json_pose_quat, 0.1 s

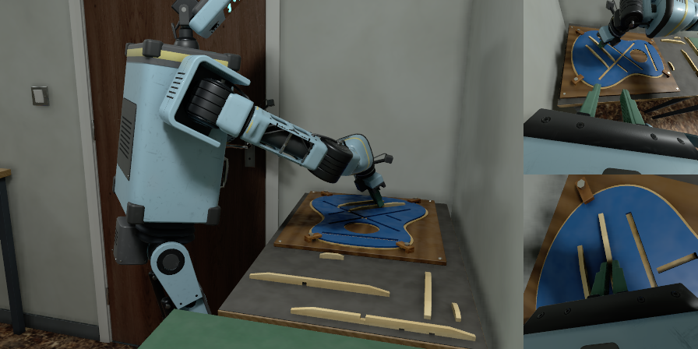R 631 -101 890, 48 2 -88, -8 -99 -7, 8. L 389 137 1060, 47 -66 -58, -82 -57 -1, 36. Base. Camera -332 -1341 1360, 39 89 -24, 92 -40 0
{"right": {"position": [0.631, -0.101, 0.890], "rotation": [0.023, -0.967, 0.046, -0.248], "gripper": 0.008}, "left": {"position": [0.389, 0.137, 1.060], "rotation": [0.208, 0.789, -0.412, 0.405], "gripper": 0.036}, "base": [0.000, 0.000, 0.000]}

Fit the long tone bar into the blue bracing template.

{"right": {"position": [0.631, -0.100, 0.888], "rotation": [-0.008, -0.968, 0.038, -0.247], "gripper": 0.000}, "left": {"position": [0.390, 0.137, 1.060], "rotation": [0.208, 0.789, -0.412, 0.406]}}
